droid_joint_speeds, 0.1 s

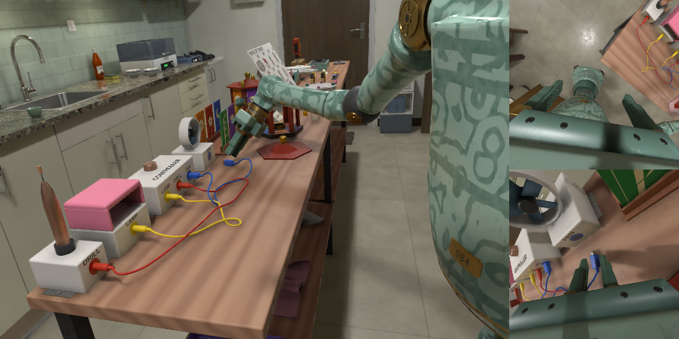R joints 6 48 43 62 93 -90 19, 391 -700 39, 63 8 -77, -52 -70 -49, 22. L joints 138 7 -97 77 -90 121 -152, 412 -6 437, 0 0 -100, 0 -100 0, 110. Torso joints 349. Base. Camera 445 366 406, -10 -92 -37, -99 14 -9

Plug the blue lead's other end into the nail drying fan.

[0.03, -0.04, -0.01, -0.09, -0.04, 0.07, -0.12, 0.80, 0.00, 0.00, 0.00, 0.01, 0.00, 0.00, 0.01, 0.00, 0.000, 0.000, 0.000, 0.00]
